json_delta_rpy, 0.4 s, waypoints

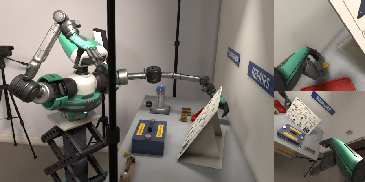R 436 -245 423, 0 -1 -100, 91 42 0, 96, tips 15 -12 123, 21 106 124, 4 106 125, -13 107 122, -28 104 102. L 709 523 61, -1 0 -100, -97 -26 1, 38, tips 15 -21 124, 24 -73 125, 6 -74 125, -10 -40 66, -22 -39 59. Base. Camera 1279 -938 629, -62 74 -28, 77 64 1

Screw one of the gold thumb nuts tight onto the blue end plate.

{"right": {"position": {"x": -1.1, "y": 0.2, "z": 0.5}}, "left": {"position": {"x": 5.4, "y": 0.7, "z": -41.9}, "rotation": {"roll": 0.2, "pitch": -0.4, "yaw": 0.2}, "thumb": {"thumb_x": 0.0, "thumb_y": -1.6, "thumb_z": 0.0}, "index": {"index_x": 0.0, "index_y": 1.4, "index_z": 0.0}, "middle": {"middle_x": 0.0, "middle_y": 1.5, "middle_z": 0.0}, "ring": {"ring_x": 0.0, "ring_y": -0.1, "ring_z": 0.1}, "little": {"little_x": 0.5, "little_y": -0.8, "little_z": 0.3}}}
